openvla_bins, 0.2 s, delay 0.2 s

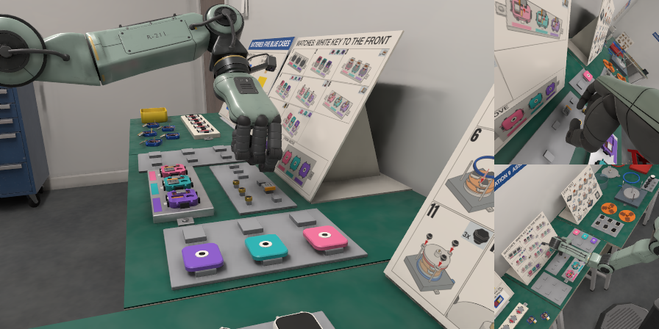R 15 9 694, -3 96 28, 40 27 -87, 13, tips 22 34 129, 23 79 130, 8 52 89, -13 48 80. Camera 1050, -3 -96 -28

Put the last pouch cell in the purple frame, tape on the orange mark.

129 128 127 128 132 130 29 128 128 128 128 128 128 128 128 128 128 128 128
